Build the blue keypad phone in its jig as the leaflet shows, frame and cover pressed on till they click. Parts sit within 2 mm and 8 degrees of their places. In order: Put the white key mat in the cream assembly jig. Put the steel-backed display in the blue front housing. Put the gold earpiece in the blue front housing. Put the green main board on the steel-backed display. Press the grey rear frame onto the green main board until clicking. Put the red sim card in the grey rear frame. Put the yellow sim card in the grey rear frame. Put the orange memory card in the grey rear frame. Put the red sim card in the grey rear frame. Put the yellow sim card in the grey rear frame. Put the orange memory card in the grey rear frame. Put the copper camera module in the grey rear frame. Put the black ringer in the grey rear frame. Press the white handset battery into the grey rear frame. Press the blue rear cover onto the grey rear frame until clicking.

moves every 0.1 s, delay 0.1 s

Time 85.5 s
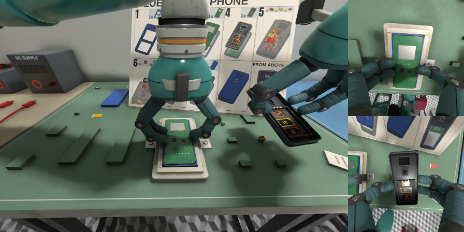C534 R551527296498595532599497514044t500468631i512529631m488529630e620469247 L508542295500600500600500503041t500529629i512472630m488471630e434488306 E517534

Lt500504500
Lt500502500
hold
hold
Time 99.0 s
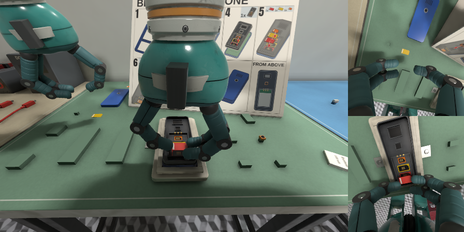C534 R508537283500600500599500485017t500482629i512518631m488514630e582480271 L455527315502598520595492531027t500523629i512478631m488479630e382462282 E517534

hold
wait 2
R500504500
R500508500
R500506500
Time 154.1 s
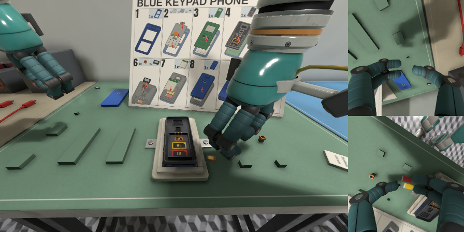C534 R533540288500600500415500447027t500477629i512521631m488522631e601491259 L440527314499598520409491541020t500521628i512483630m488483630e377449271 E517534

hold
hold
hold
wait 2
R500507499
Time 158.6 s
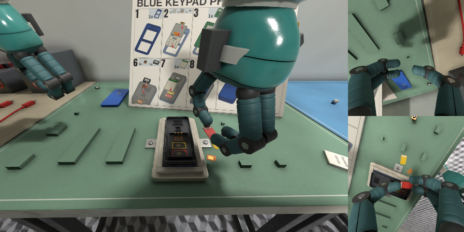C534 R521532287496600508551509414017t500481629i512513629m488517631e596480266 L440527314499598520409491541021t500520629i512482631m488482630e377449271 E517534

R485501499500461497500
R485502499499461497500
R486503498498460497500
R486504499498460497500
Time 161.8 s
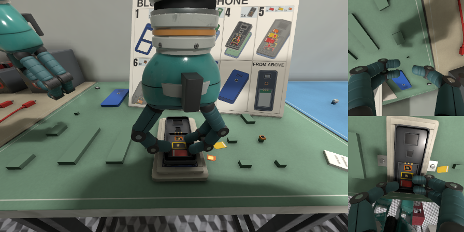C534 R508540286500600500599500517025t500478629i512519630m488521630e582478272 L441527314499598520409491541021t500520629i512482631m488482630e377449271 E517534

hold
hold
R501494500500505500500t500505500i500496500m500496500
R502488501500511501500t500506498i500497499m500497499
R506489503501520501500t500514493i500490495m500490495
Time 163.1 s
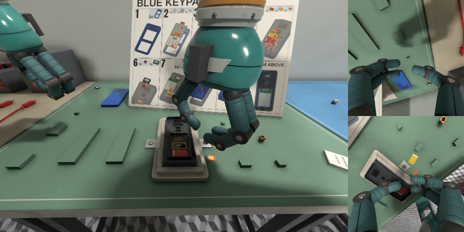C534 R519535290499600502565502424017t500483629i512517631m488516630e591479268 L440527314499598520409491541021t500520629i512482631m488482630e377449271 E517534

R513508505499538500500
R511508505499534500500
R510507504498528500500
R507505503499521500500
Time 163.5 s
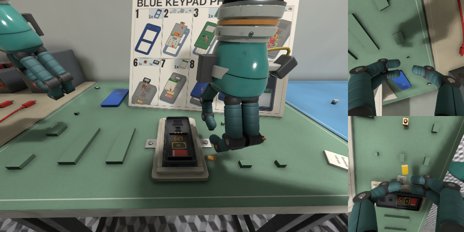C534 R525538292499600501520502402017t500482629i512517631m488516631e595483265 L440527314499598520409491541021t500520629i512482631m488482630e377449271 E517534

R505503502499514499500
hold
R500501500500502500500
hold
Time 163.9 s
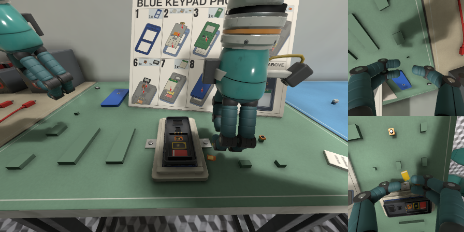C534 R528540293500600500492500400017t500482629i512517631m488516631e596484264 L440527314499598520409491541021t500520629i512482631m488482630e377449271 E517534

R500500500
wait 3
R500507501
R500514501
R500516500
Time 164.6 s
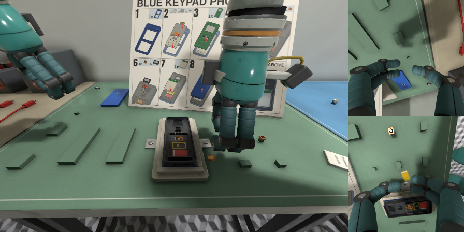C534 R528541294500600500491500400017t500482629i512517631m488516631e596485264 L441527314499598520409491541021t500520629i512482631m488482630e377449271 E517534

R500513500
R500508500
hold
hold
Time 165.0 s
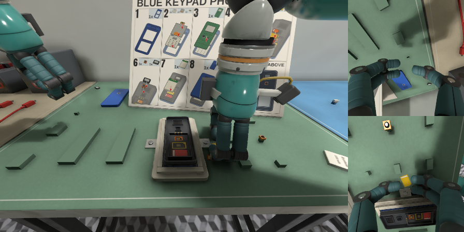C534 R528547294500600500491500400017t500482629i512517631m488516631e596488263 L441527314499598520409491541021t500520629i512482631m488482630e377449271 E517534

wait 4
Rt500505500i500495500m500495500
hold
Rt500505500i500495500m500495500
Rt500503500i500495500m500501500
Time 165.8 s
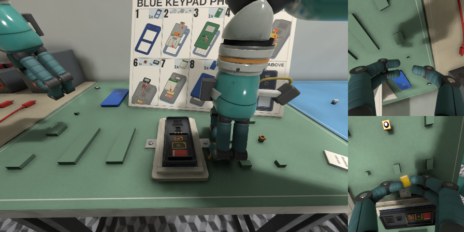C534 R528547293500600500491500400011t500486629i512513630m488514631e596488263 L441527314499598520409491541021t500520629i512482631m488482630e377449272 E517534

Rt500500499i500499499m500499499
Rt500501498i500498498m500497498
hold
Rt500503499i500497499m500497499
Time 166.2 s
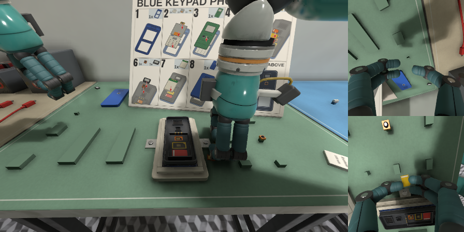C534 R528547293500600500491500400010t500486629i512513630m488513630e596488263 L441527314499598520409491541021t500520629i512482631m488482630e377450272 E517534

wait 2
Rt500501499i500498499m500498499
Rt500499500i500500499m500499500
Rt500498500i500501500m500501500
Rt500497500i500503500m500503500
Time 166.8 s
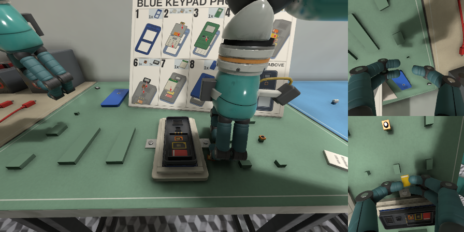C534 R528547293500600500491500400010t500486629i512513630m488513630e596488263 L441527314499598520409491541021t500520629i512482631m488482630e377450272 E517534

hold
Rt500498500
Ri500502500
Rt500499500
hold
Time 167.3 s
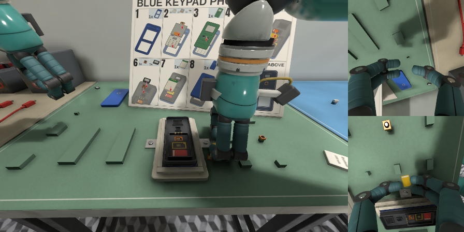C534 R528547294500600500491500400015t500483629i512516630m488516630e596488263 L441527314499598520409491541021t500520629i512482631m488482630e377449271 E517534

hold
R500497500
R500490500
R500486500
R500485500
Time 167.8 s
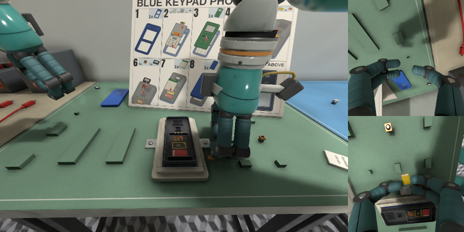C534 R528544293500600500491500400016t500483629i512516630m488516630e596487264 L441527314499598520409491541021t500520629i512482631m488482630e377449271 E517534

R500489500
R500495500
hold
hold
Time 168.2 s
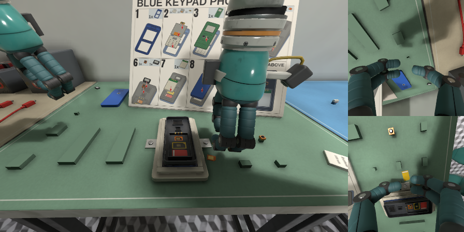C534 R528540293500600500491500400016t500483629i512516630m488516630e596484264 L441527314499598520409491541021t500520629i512482631m488482630e377449271 E517534

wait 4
R500503500500502500500
R500507500500505500500
R500511500500507500500
R500512500500508500500
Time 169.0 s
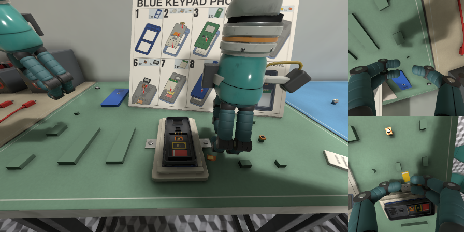C534 R528542294500600500486500401016t500483629i512516630m488516630e596485264 L441527314499598520409491541021t500520629i512482631m488482630e377449271 E517534

R500511500500507500500
R500510500500504500500
R500506500
hold
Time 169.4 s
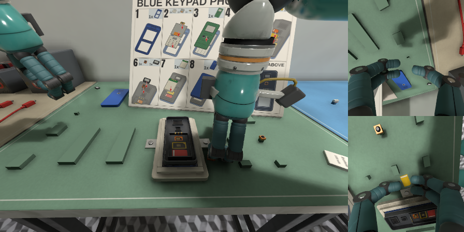C534 R528547293500600500478500402016t500483629i512516630m488515629e596488263 L441527314499598520409491541021t500520629i512482631m488482630e377449271 E517534

Rm500502503
hold
hold
Rm500503504
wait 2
Rt500505500i500496500m500497502
hold
Ri500496501m500497502
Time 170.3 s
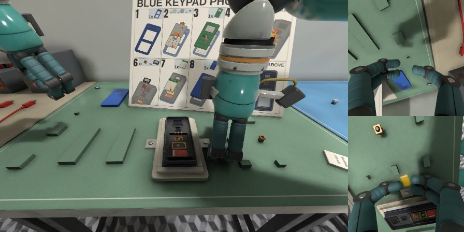C534 R528547293499600500478500402015t500484629i512516630m488515629e596488263 L441527314499598520409491541021t500520629i512482631m488482630e377450272 E517534

Rt500503501i500496501m500497502
Rt500503501i500495501m500497502
Ri500495500m500497502
Rt500504500i500494500m500497502
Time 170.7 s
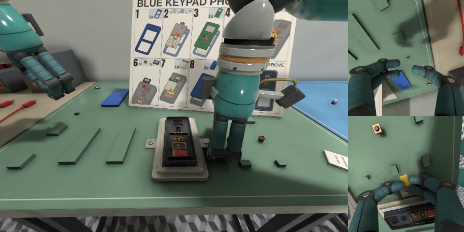C534 R527547293499600500478500402006t500488629i512511631m488512629e596488263 L441527314499598520409491541021t500520629i512482631m488482630e377450272 E517534

Rt500504500i500500499m500496501
Rt500504500
R501503502m500496501
Ri500501500m500497502
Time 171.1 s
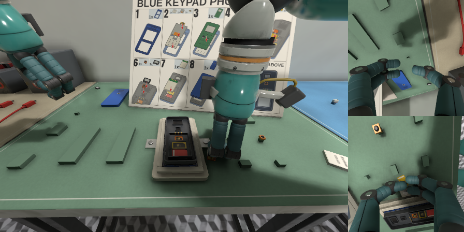C534 R527546293499600500478500402000t500493630i512508631m488508629e596488263 L440527314499598520409491541021t500520629i512482631m488482630e377450272 E517534

Rt500499500m500502502
Rt500501499i500498499m500501501
Rt500503498i500497499m500500501
Rm500500501
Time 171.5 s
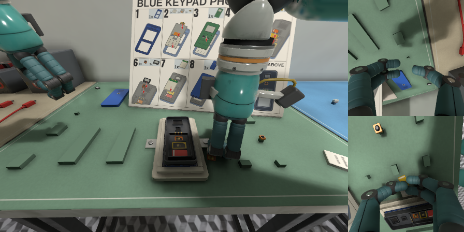C534 R527547294500600500478500402000t500495629i512508630m488506628e596488263 L441527314499598520409491541021t500520629i512482631m488482630e377450272 E517534

Rt500502499
Rt500499500m500501502
R501500501500498500500i500501500m500502502
R501496501500493500500t500494501i500504501m500505502
R503492501500484499500t500489502i500508501m500509502
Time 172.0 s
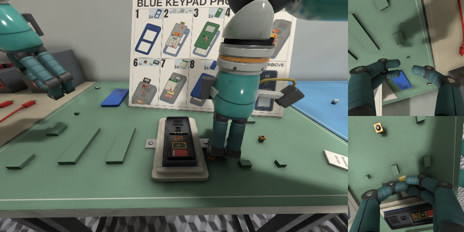C534 R527546294499600500481500402000t500495629i512507630m488506629e596488263 L441527314499598520409491541021t500520629i512482631m488482630e377449272 E517534

R504491501500474500500t500488501i500509501m500509501
R504494501500471500500t500492500
R504495501500473500500
R503496501500478500500
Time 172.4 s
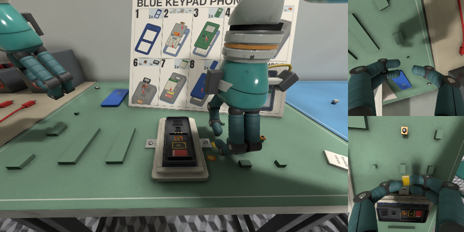C534 R529543294500600500518500402016t500483630i512516631m488516630e597485264 L441527314499598520409491541021t500520629i512482631m488482630e377449271 E517534

R503498501500485500500
R502499500500491500500
hold
hold
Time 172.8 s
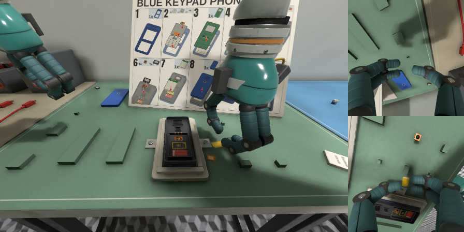C534 R530542294500600500537500407017t500482629i512517631m488516630e598482264 L441527314499598520409491541021t500520629i512482631m488482630e377449271 E517534

hold
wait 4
R499505500
R499511500500501500500
R499512500
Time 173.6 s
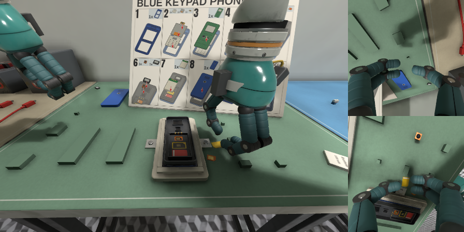C534 R530544294500600500537500407017t500482629i512517631m488516630e598483264 L441527314499598520409491541021t500520629i512482631m488482630e377449271 E517534

R500510500
R500506500
hold
hold
